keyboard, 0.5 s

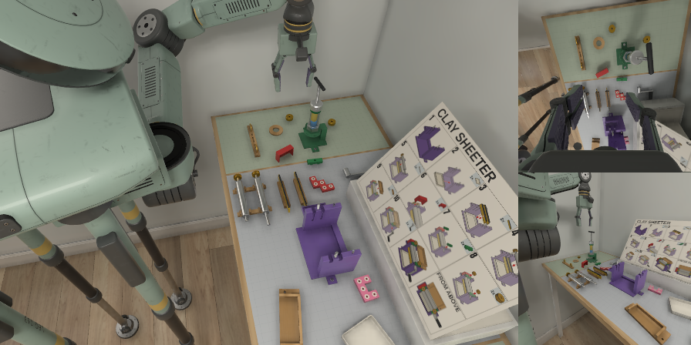R 83 585 760, 0 100 0, 100 0 8, 70. Base. Camera 877, -1 79 62, 100 1 0

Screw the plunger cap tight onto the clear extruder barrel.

esc
